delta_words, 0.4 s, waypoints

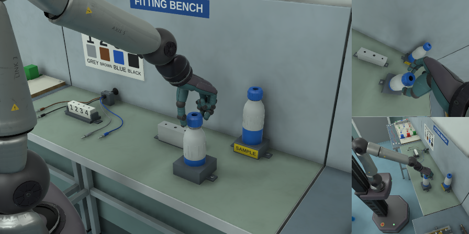R 34 439 856, -1 100 -1, 78 1 63, 51, tips 15 14 125, 24 80 126, 6 80 126, -10 40 66, -21 39 59. Base. Camera 604, -1 45 89, 100 3 0

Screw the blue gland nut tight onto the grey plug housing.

R right 1 up 1 away 1 ccw 32t500500500i500500500m500499500r500500500l500500500 B500500500
